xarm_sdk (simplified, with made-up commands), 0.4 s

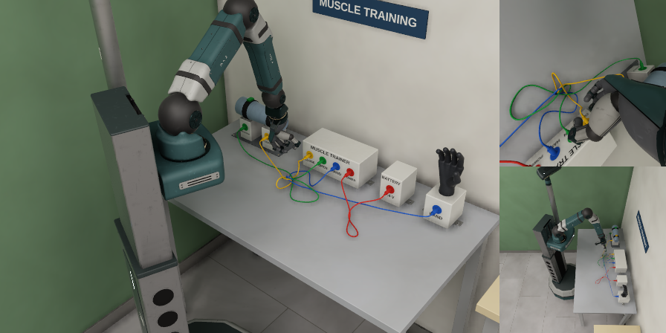R 496 209 131, 53 -39 -75, -32 74 -60, 24, tips 16 20 107, 16 74 108, 6 43 74. Base. Camera -283 -1299 1228, 31 77 -56, 91 -41 -6
arm.set_servo_cartesian([496.0, 208.8, 130.8, -141.5, 15.4, -144.8])
arm.set_gripper_position(215)
arm.move_thumb(16.2, 19.5, 106.6)
arm.move_index(16.4, 74.3, 108.0)
arm.move_middle(6.0, 43.3, 74.2)
base.move(0.0, 0.0, 0.0)

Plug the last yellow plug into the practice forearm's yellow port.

arm.set_servo_cartesian([437.7, 183.0, 178.8, -141.4, 15.1, -143.8])
arm.move_thumb(16.1, 19.3, 106.5)
arm.move_middle(5.8, 43.3, 73.7)
